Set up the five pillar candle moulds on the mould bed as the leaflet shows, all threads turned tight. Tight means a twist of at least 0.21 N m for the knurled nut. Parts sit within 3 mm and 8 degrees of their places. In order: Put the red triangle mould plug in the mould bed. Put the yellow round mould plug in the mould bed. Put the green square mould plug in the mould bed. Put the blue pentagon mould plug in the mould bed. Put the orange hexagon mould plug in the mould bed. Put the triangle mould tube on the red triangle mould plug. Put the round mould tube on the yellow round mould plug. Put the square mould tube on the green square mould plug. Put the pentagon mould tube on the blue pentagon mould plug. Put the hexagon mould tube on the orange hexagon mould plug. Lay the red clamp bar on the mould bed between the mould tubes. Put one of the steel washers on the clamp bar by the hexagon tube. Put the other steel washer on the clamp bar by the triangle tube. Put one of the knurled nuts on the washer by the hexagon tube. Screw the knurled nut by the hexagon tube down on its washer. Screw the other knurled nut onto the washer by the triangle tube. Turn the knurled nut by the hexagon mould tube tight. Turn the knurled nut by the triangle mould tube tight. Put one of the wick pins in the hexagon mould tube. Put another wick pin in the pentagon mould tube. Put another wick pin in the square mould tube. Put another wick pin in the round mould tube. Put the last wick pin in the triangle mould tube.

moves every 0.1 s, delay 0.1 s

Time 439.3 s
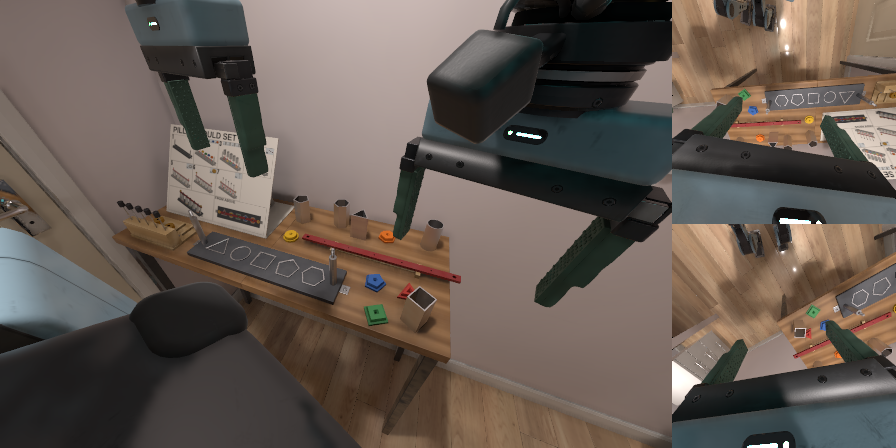C539 R532542286501600499422501562110e588504236 L471529314499600500422500562110e398489292 E539538

hold
Re501505503
Re502514509
Re503519511
Re502519511
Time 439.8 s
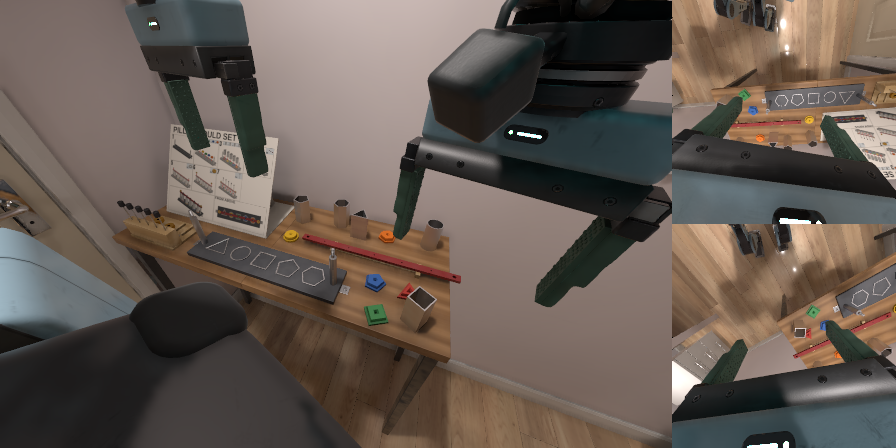C539 R532542286501600499422501562110e588509239 L471529314499600500422500562110e398489292 E539538

hold
hold
hold
hold
B501502503
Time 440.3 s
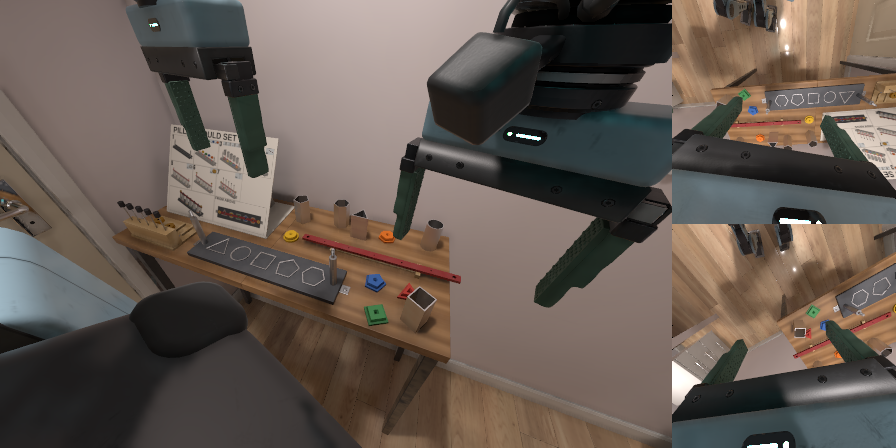C539 R532542286501600499422501562110e589512241 L471529314499600500422500562110e398489293 E539538

B502506507
B504511512
B505516517
B506520521
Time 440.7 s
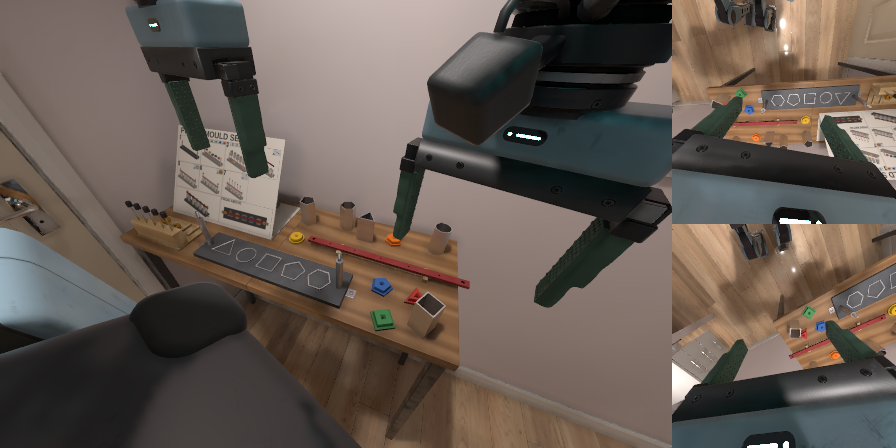C539 R531542286501600499422501562110e588512241 L471529314499600500422499562110e398489293 E539538

B507522525
B508525529
B509529532
B510532535
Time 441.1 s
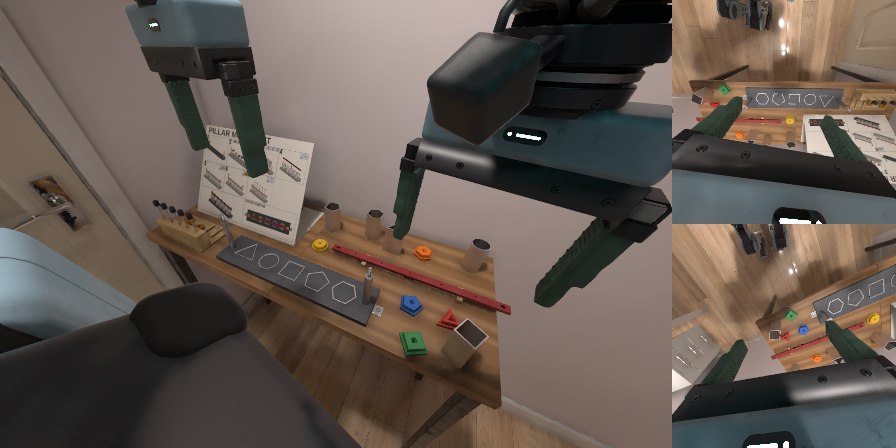C539 R531542286500600499422501562110e588512241 L471529314499600500422499562110e398489293 E539538

B511534537
B511535539
B511536541
B511537541
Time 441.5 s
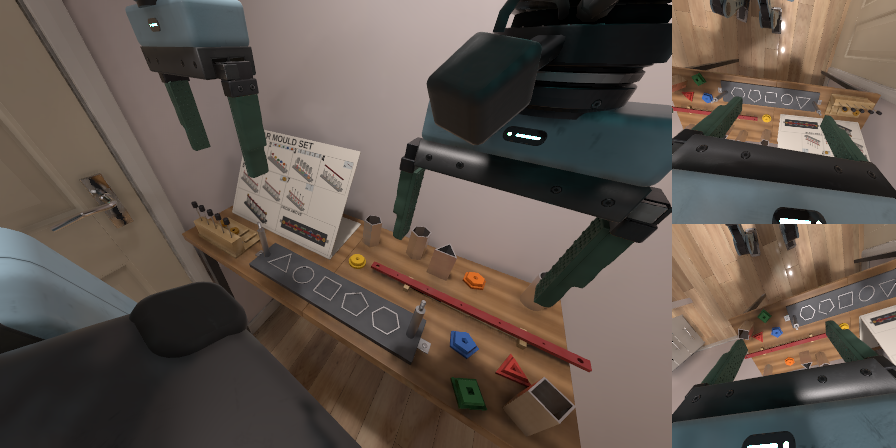C539 R531542286501600499422501562110e588512241 L471529314499600500422500562110e398489292 E539538

B512538542
B512537542
B511537541
B511535539
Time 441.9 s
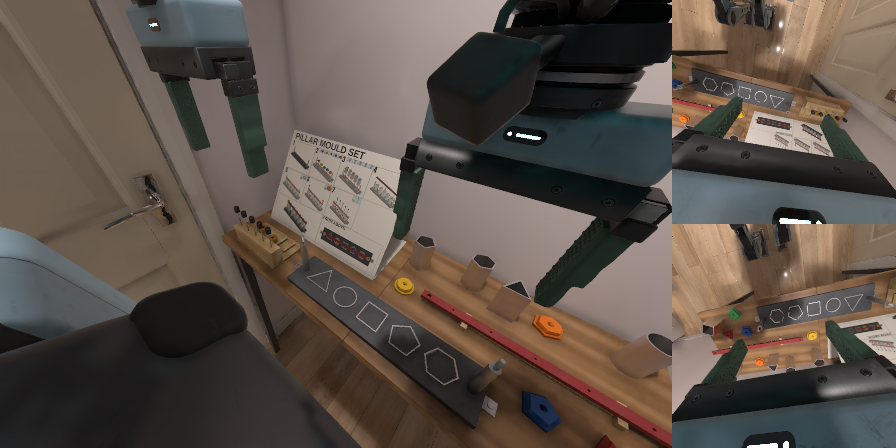C539 R531542286501600499422501562110e588512241 L471529314500600500422500562110e398489292 E539538

B510534537
B510531535
B509528532
B508526529
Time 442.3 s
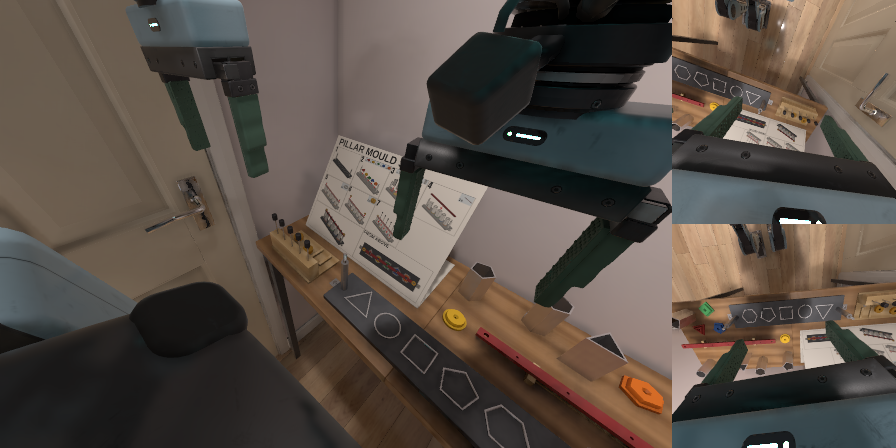C539 R532542286501600499422501562110e589512241 L471529314500600500422500562110e398489292 E539538

B507523525
B506519521
B505515517
B504511512
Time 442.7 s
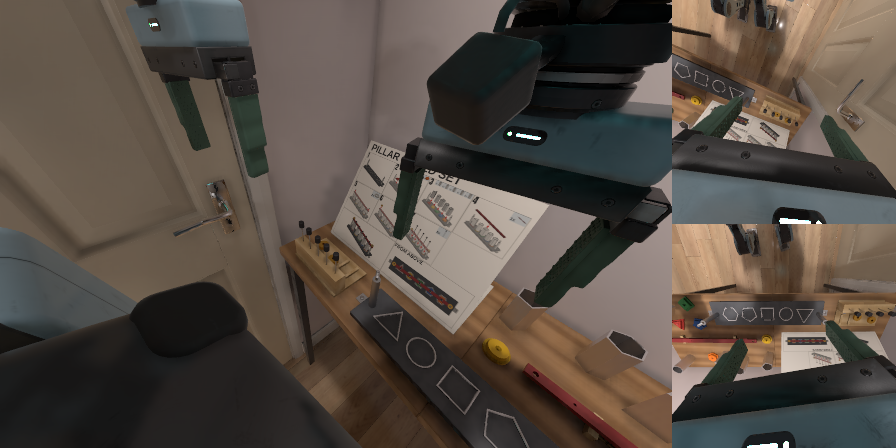C539 R532542286501600499422501562110e589512241 L471529314500600500422500562110e398489292 E539538

B503506507
hold
hold
hold
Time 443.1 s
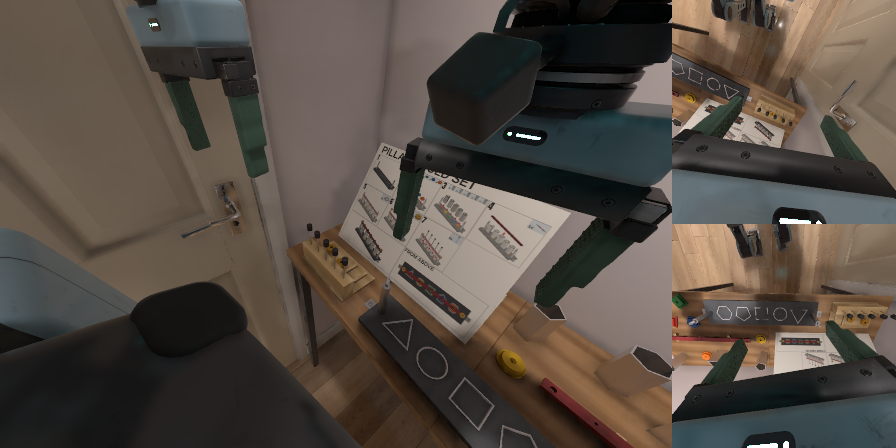C539 R531542286501600499422501562110e588512241 L471529314499600500422500562110e398489292 E539538

hold
hold
hold
hold
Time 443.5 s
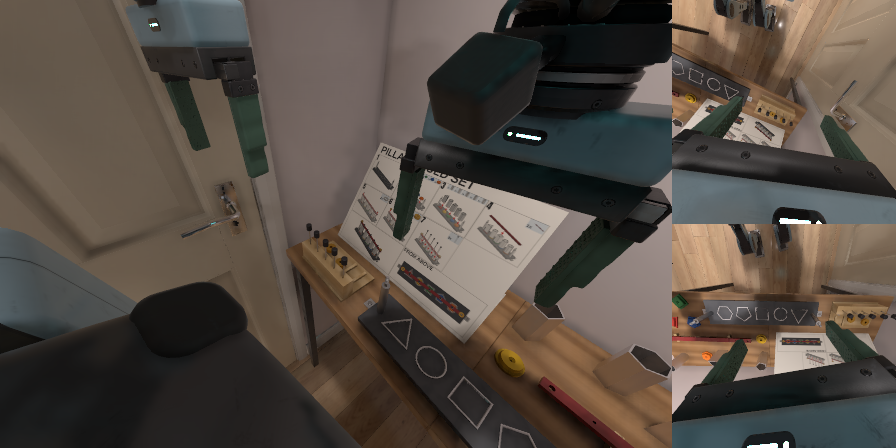C539 R532542286501600499422501562110e589512241 L471529314499600500422500562110e398489292 E539538

hold
R500497500 L500497499e499502505
R499489499e498500504 L499490499e497501513
R499480499501500499500e496495505 L498481499501500499500e496494514
R499474499e494487501 L499475499e497486510
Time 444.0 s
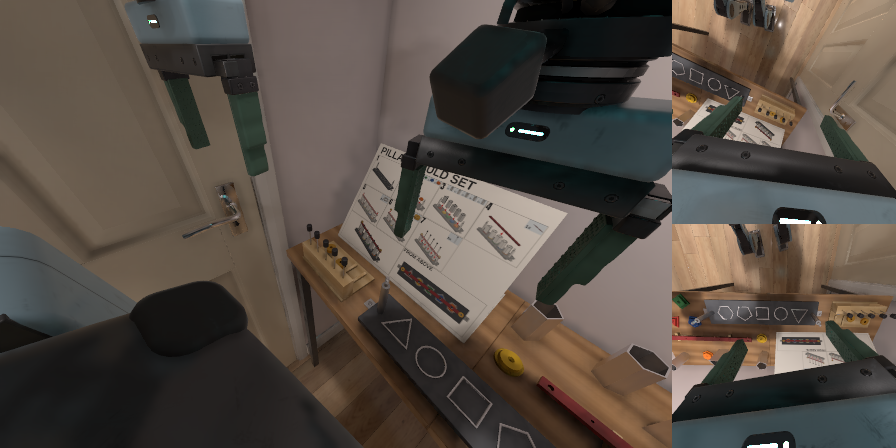C539 R532541287501600500422501562110e588514243 L471528314500600500422500562110e398492297 E539538

R499472499e493483499 L499472499e500482506
R500477499500500500500e494484498 L499476499500500500500e500481503
R500481500e495485496 L500481500e499480501
R500484501e495486495 L501484501e500479501
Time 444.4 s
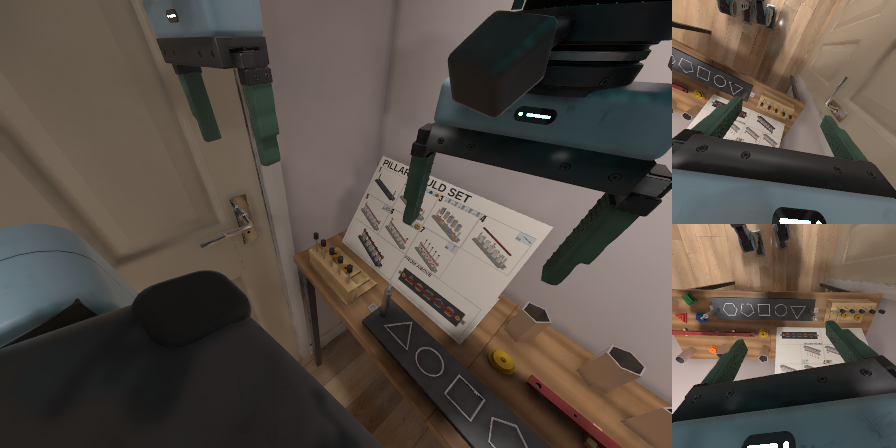C539 R536540291502600501422501562110e589517247 L474528318501600501422500562110e401494304 E539538

R501491502499500501500e496490494 L502490502499500501500e501479501
R502500503e498498497 L503499503e502487503
L502503503499500501500e502497504
R501503501
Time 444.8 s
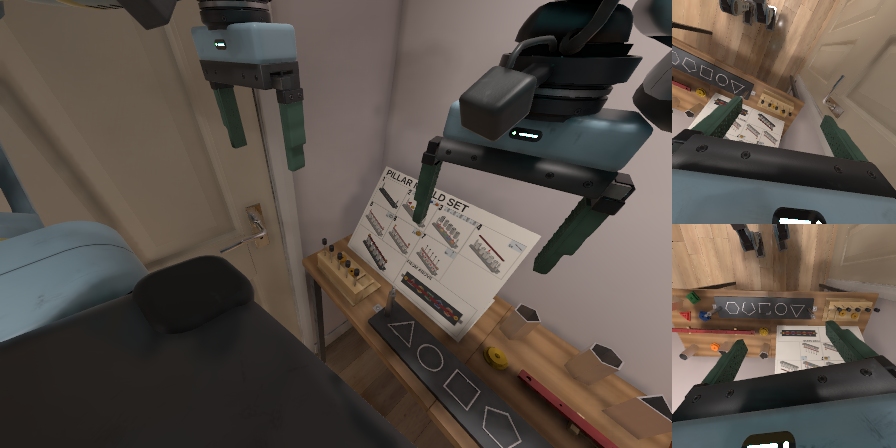C539 R540547297501600500422501562110e593524251 L480534325499600500422499562110e406497311 E539538

R500498500500500500500
hold
E498500
E485503
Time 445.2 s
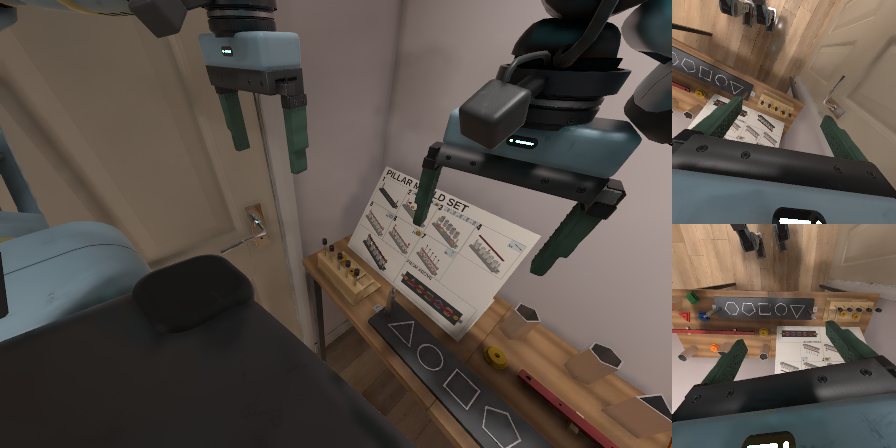C539 R540546297500600499422501562110e592524251 L479533325499600500422499562110e406497310 E539538

E460509
E428516
E397523
E372529
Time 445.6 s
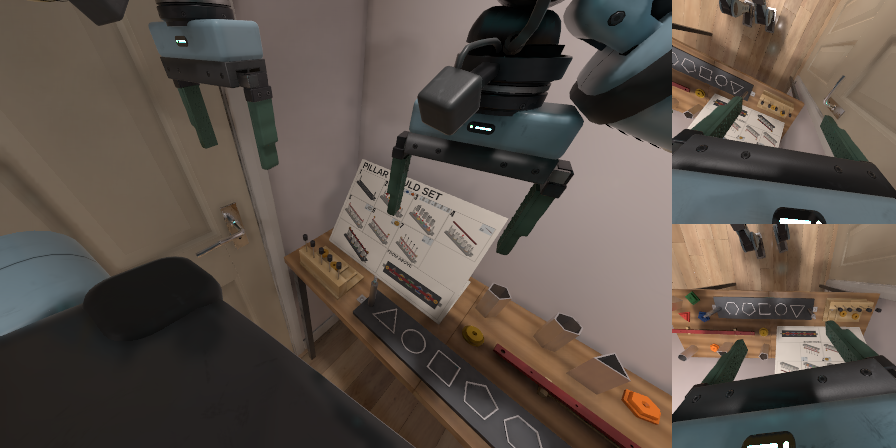C541 R526545303501600499411501545110e586523268 L461532318499600500411499546110e392496290 E527541

E357533
E351534
E355533
E370529
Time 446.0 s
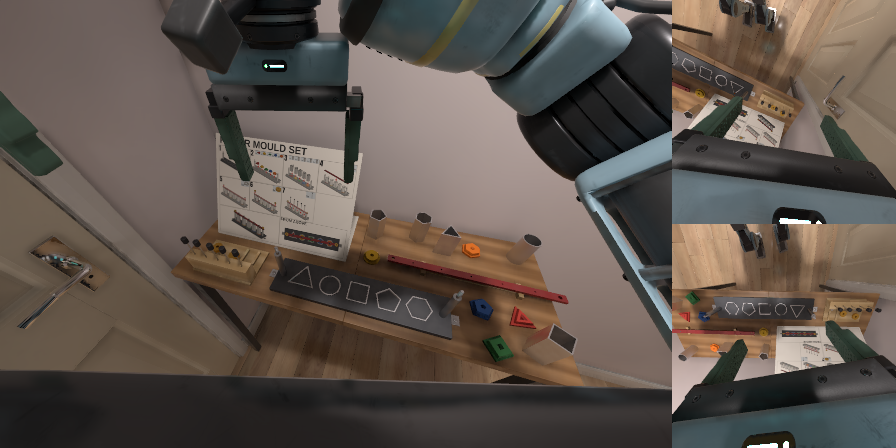C549 R478542304501600500401501485110e548520310 L417530279500600499401499485110e377493215 E492549

E395524
E427516
hold
hold
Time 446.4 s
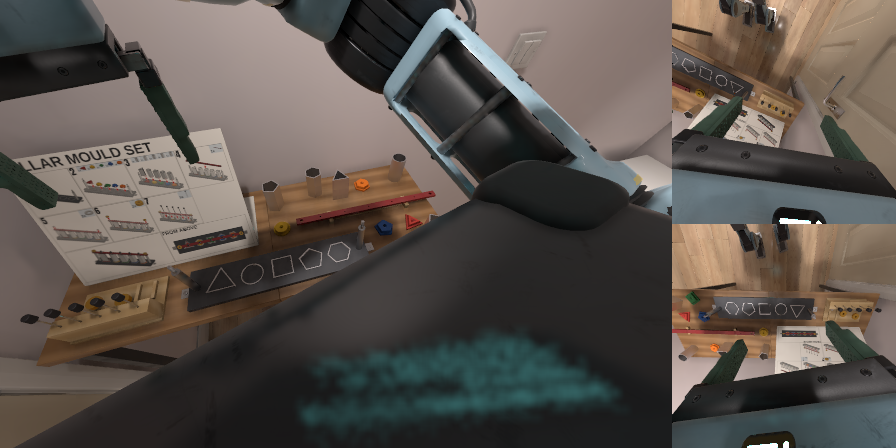C555 R449540288501600500417501444110e509518323 L404528238500600499417499444110e396491163 E466555

hold
hold
hold
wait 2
R506503504500506500460e509496506
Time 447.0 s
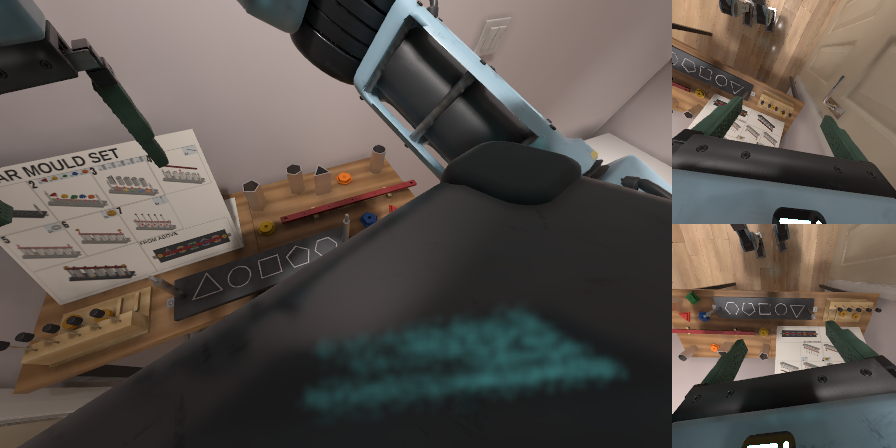C555 R447540286501600500419501441110e506518323 L404527235500600499419499441110e398491160 E464555

R513507508500514500460e519490511
R521513514500521500460e531485516
R526518518500527500460e538485518
R529522520500530499460
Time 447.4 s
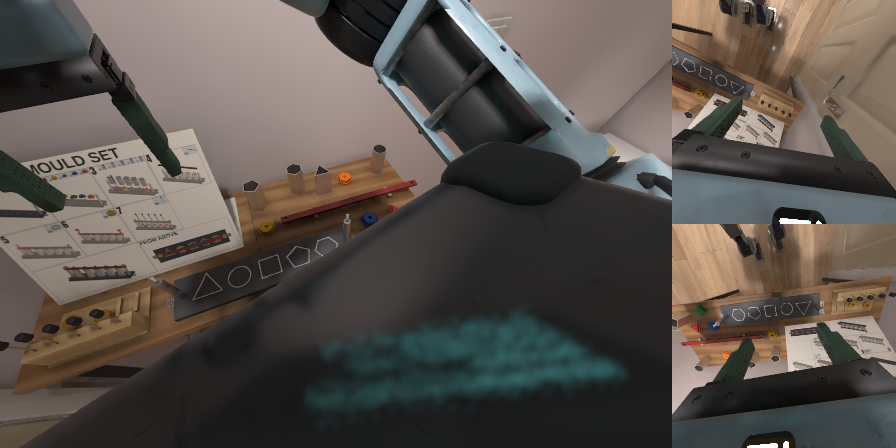C555 R454544290501600501407501463074e518512330 L404527234500600499419500441110e399491160 E464555

R529522519500531499500
R529523519500531500500
R529523520500531500500
R529524520499532499500 L501500500
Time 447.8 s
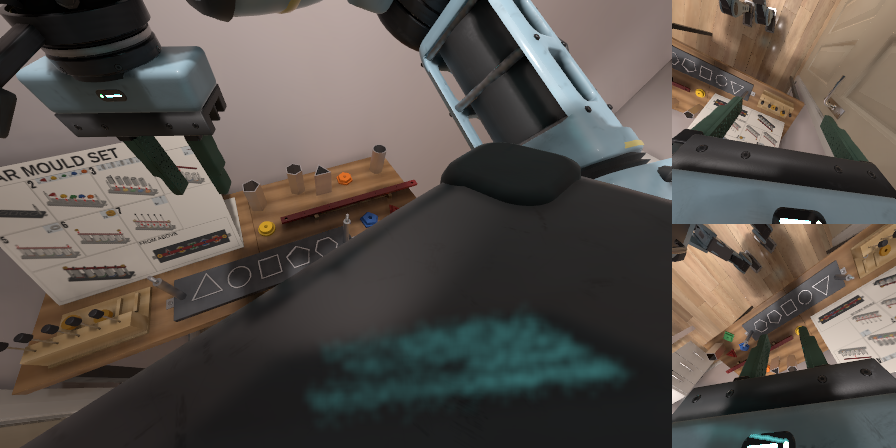C555 R467554299501600500400501510041e534515338 L404527234500600499419500441110e399491160 E464555

R529524520499531499500
R529524520500531500500e538508510
R529524520501531500500e537507507
R529523519500531499500e537509506 L500500500
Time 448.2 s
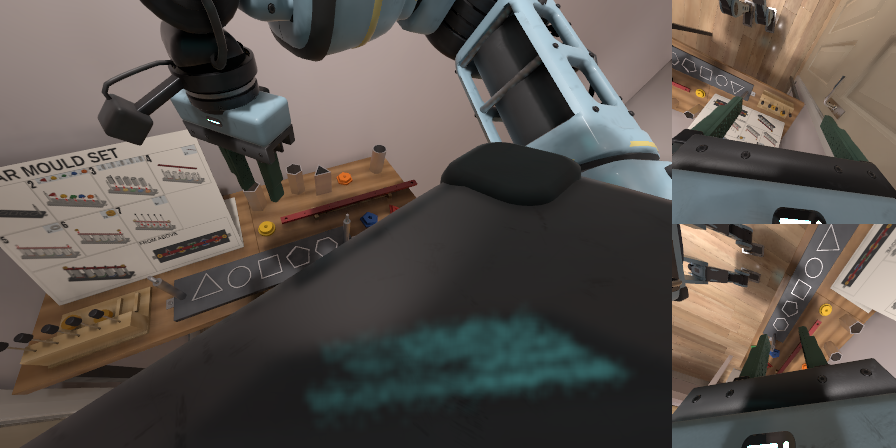C555 R480565308501600499416501555041e550520343 L404527234500600499419500441110e399491160 E464555

R529525520500531499500e537512505
R529525520500531500500e537514503
R529524520500531500500e538514501
R529524520500531500500e537512498
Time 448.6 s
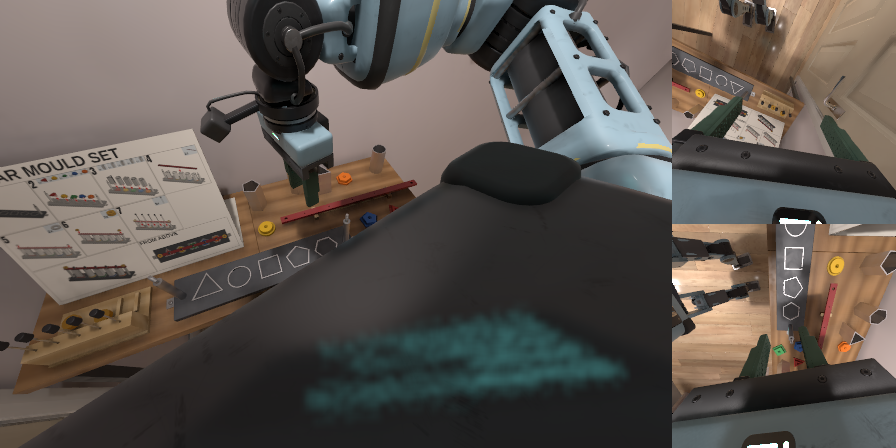C555 R493576316501600498451502587041e567526344 L404527234500600499419500441110e399491160 E464555

R529524519500531499500
R529525520500531499500
R529526520501531500500
R529525520501531500500
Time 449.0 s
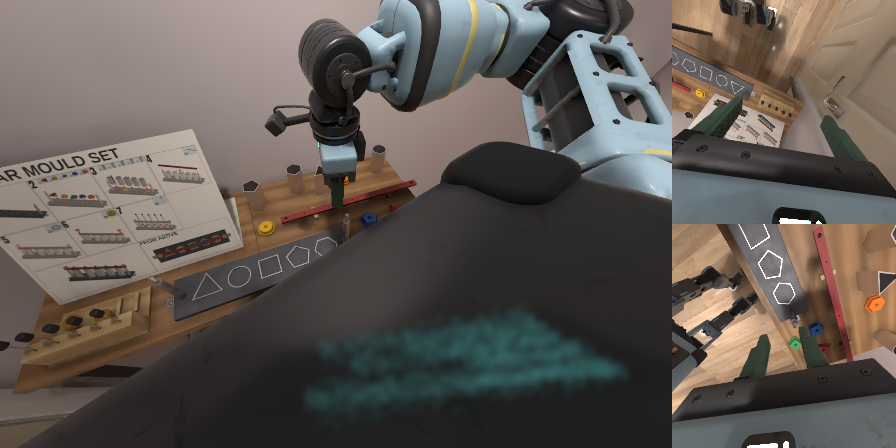C555 R506588326501600498497502600041e583533342 L404527234500600499419500441110e398491160 E464555

R529525520500531500500
R529525520500531500500
R529525520501531499500
R529525520501531499500
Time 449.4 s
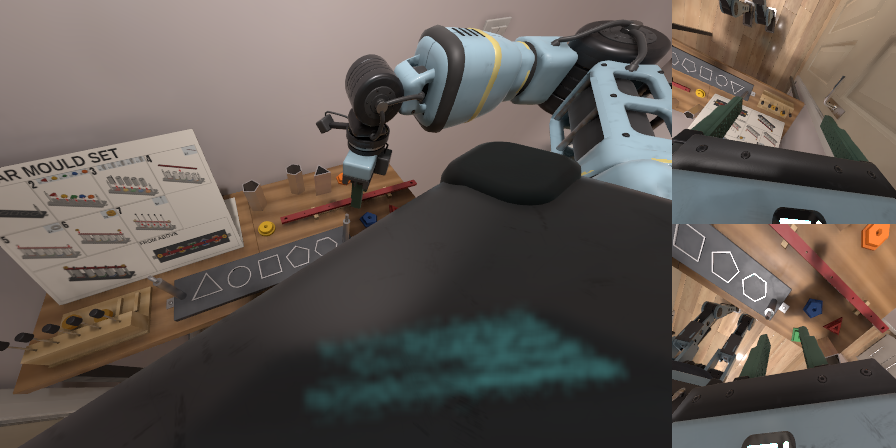C555 R519599334500600498544502590041e597539337 L404527234500600499419500441110e398491160 E464555

R529526520500531500500
R529526520500531500500
R529527520501531500500
R529527520501531500500
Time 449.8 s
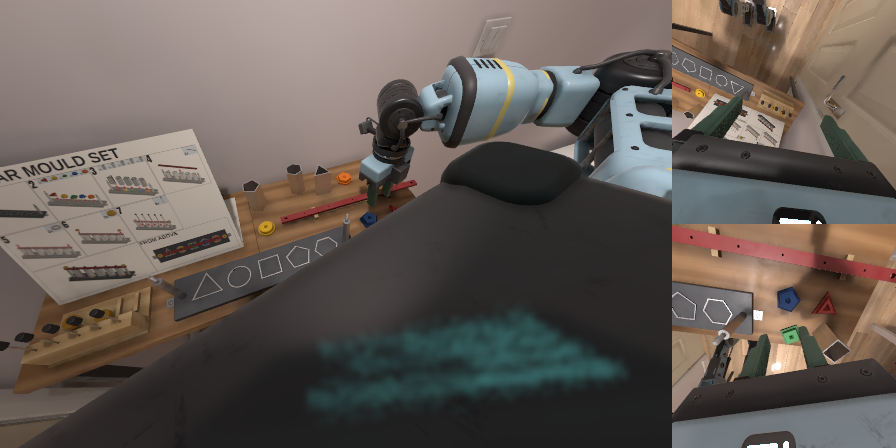C555 R531611343500600498581501559041e608544330 L404527234500600499419500441110e398491160 E464555

R529527520500530499500
R528528520500530499500
R527529518501529500500
R521525513501521500500
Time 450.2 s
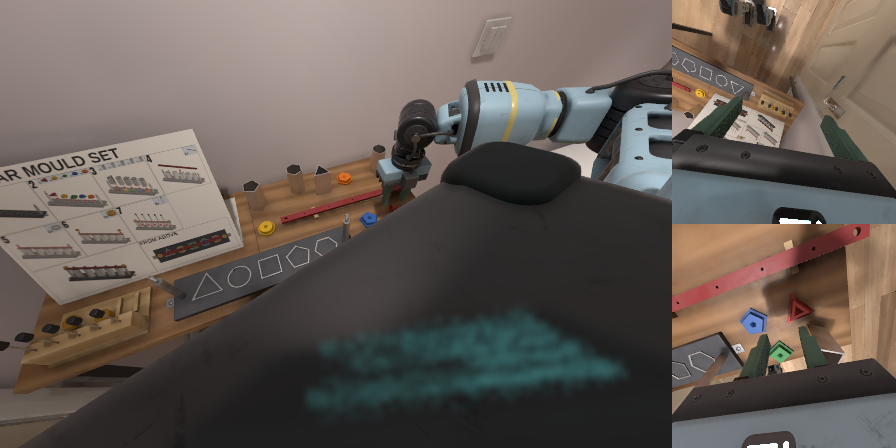C555 R544623352501600498599500516041e614547325 L404527234500600499419500441110e398491160 E464555

R513520508500513500500
R506511504500507500500
hold
hold
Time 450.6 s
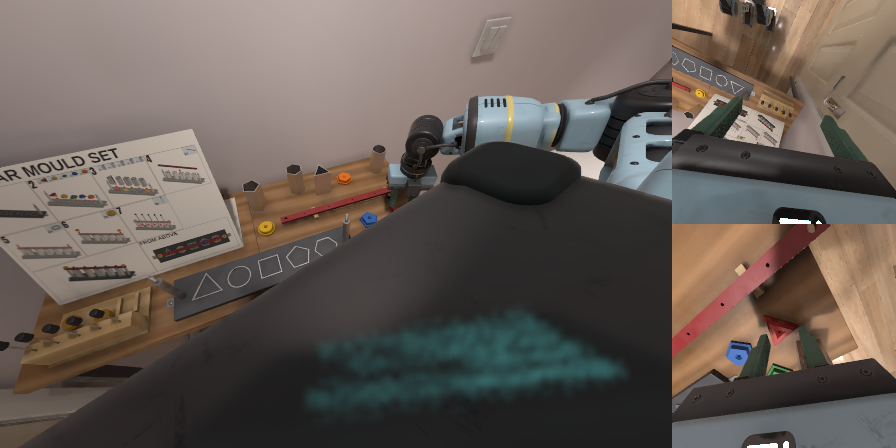C555 R549630355500600499600500497041e614548325 L404527234500600499419499441110e398491160 E464555

R500500500
R500501501
R499507501501499500500
R499513500501498500500e496499504
R499513500
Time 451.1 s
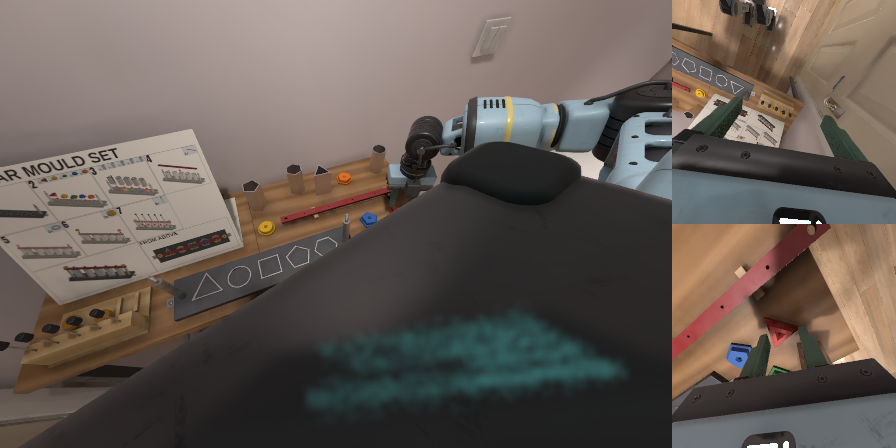C555 R549633355500600499600500499041e613548326 L404527234500600499419499441110e398491160 E464555

R499508501
hold
R501501500
hold
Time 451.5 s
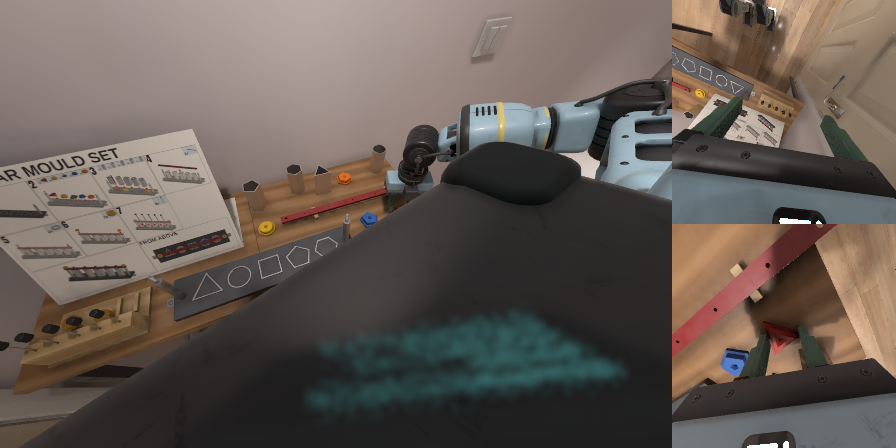C555 R549636355500600500600500499041e612548326 L404527234500600499419499441110e398491160 E464555

hold
R500500500500500500485
hold
hold
hold
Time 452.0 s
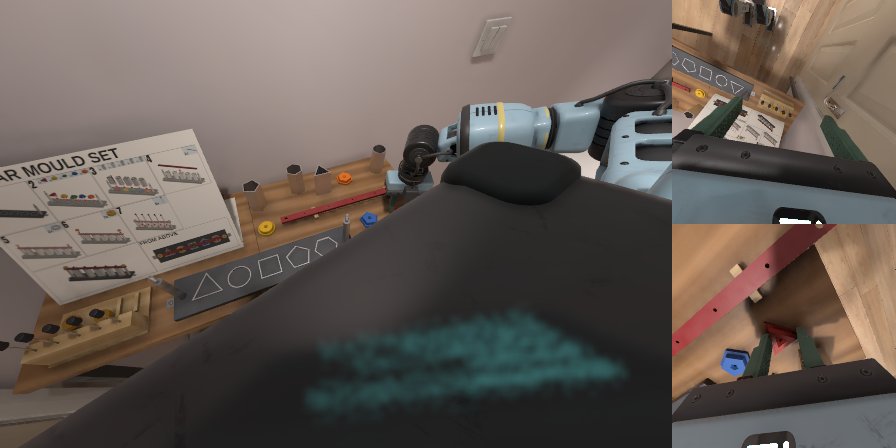C555 R549635355500600500600500499034e613548326 L404527234500600499419499441110e399491160 E464555

R500499499
R499488499500500500492
R498476499500499500500
R494465498500497500500
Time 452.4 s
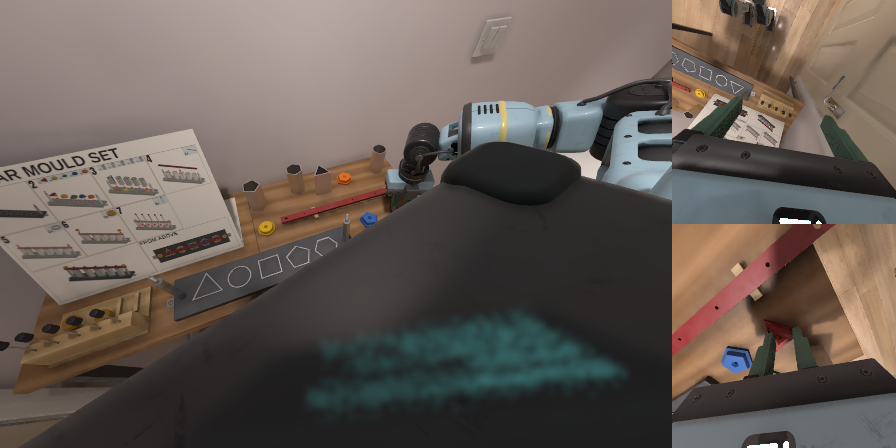C555 R549632355501600500600499500025e614547325 L404527234500600499419499441110e398491160 E464555

R494475497
hold
hold
hold
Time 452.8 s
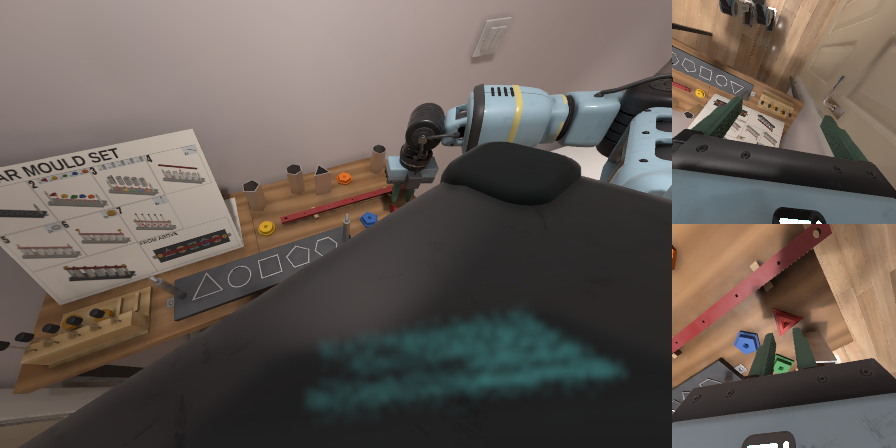C555 R547623354501600500600499502025e614546325 L404527234500600499419499441110e399491160 E464555

R502505500500501500516
R504511499
R504515499499501500500
R504515500499501500500
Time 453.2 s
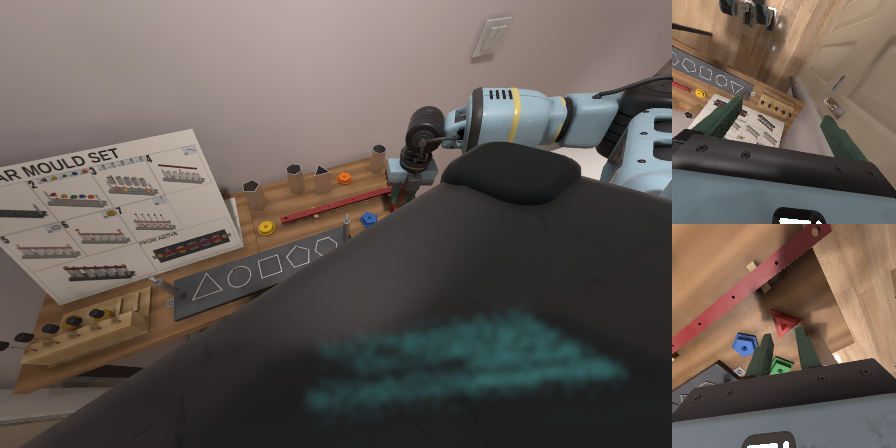C555 R548627354501600499600499501041e614547325 L404527234500600499419499441110e399491160 E464555

R502510500
hold
hold
hold
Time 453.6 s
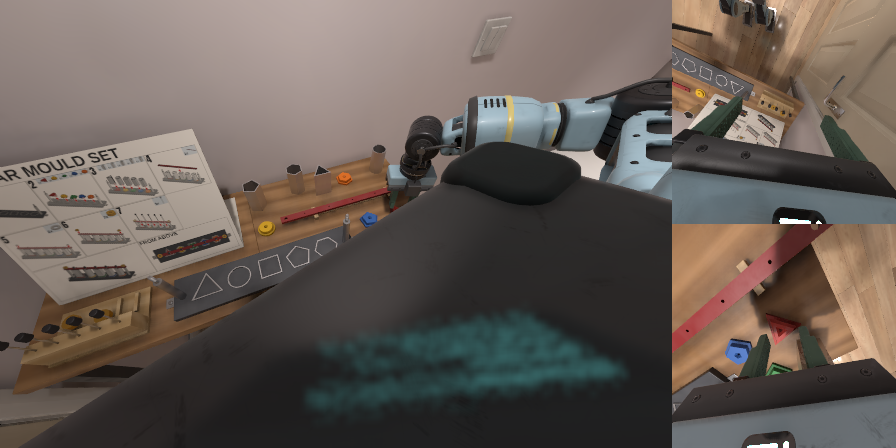C555 R549630354501600499600499500041e614547325 L404527234500600499419499441110e399491160 E464555

R500510500
R501518500
R501517499
R500512500
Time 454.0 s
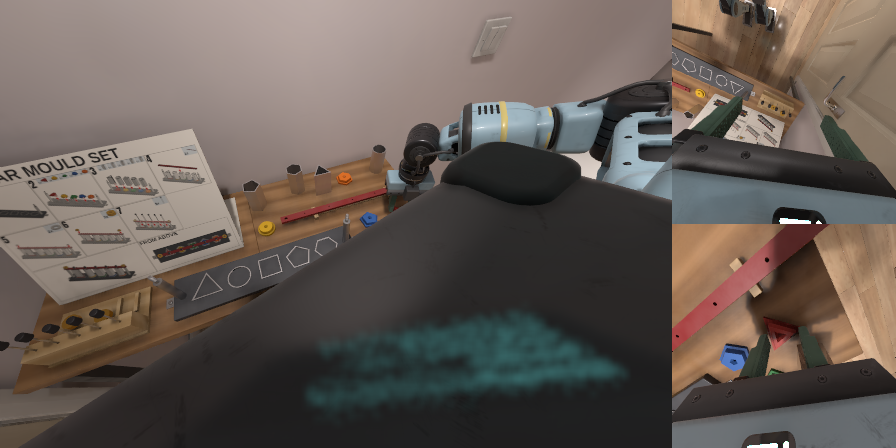C555 R549636354501600499600499500041e613548326 L404527234500600499419499441110e398491160 E464555

R500506500
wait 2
R500501500
R500501500500500499484
hold
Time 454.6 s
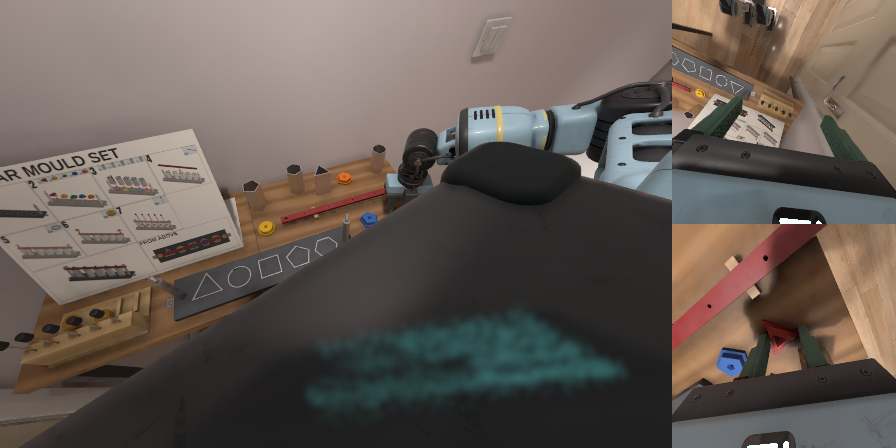C555 R549637354501600499600499500041e612549327 L404527234500600499419499441110e398491160 E464555

hold
hold
R500499500
R500488500
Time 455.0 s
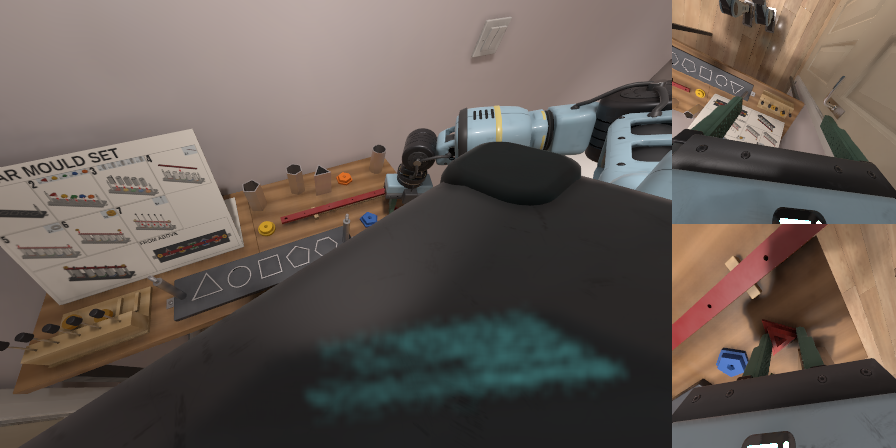C555 R549637354501600499600499500035e612549327 L404527234500600499419499441110e398491160 E464555

R498474500
R493461497500497500500
R487454494500494500500
R478455491500491500500
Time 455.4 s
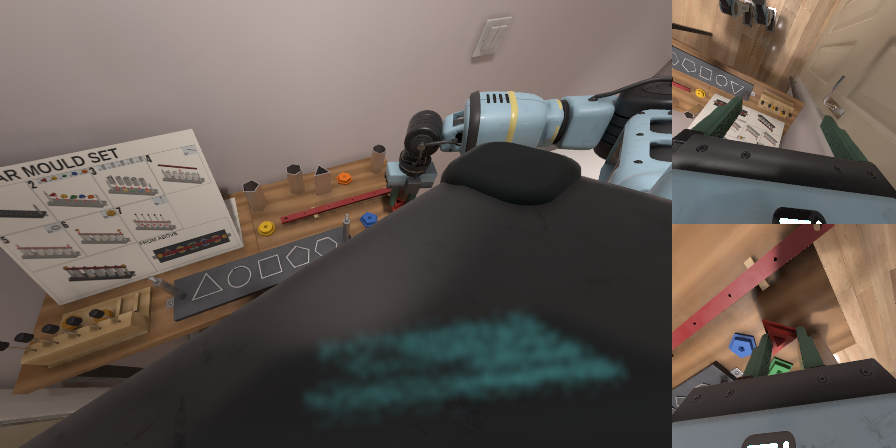C555 R546621353501600500600499505035e614546325 L404527234500600499419499441110e398491160 E464555

R471460487499487500500
R465467484499484500500e480490517
R460473482499482500500e473488521
R456479481500481500500e465489524
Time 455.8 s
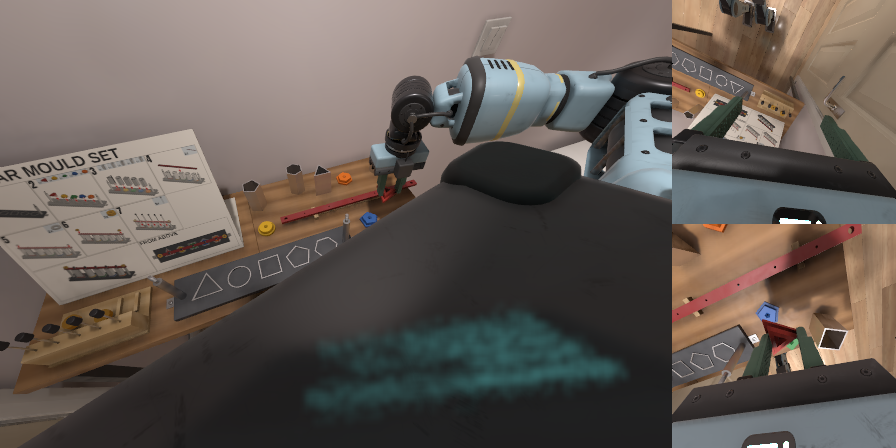C555 R531606346501600499596499528035e605542332 L404527235500600499419499441110e398491160 E464555

R455485479500480500500e463491523
R454490479499479501500e457492522
R453493479499479501500
R453497478500479501500
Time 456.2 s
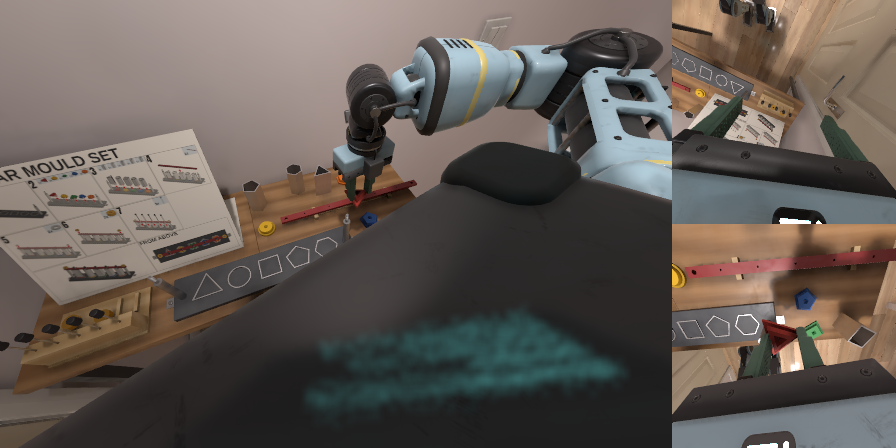C555 R511601336502600499582499557035e587538341 L404527234500600499419499441110e399491160 E464555

R452498478500479501500
R453502478499479500500
R453503479499479501500e448498507
R453505479500479501500e448499503
